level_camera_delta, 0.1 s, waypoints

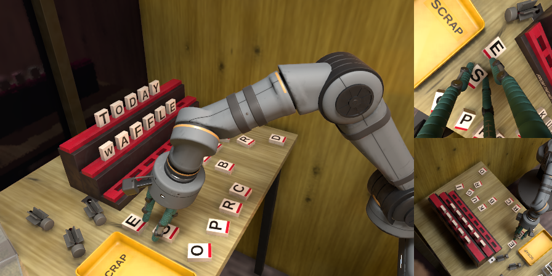R -114 546 465, -33 93 15, -84 -36 40, 43. Base. Camera 571, 0 55 83, 100 0 0

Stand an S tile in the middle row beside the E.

R500450510502499518498 B500500500
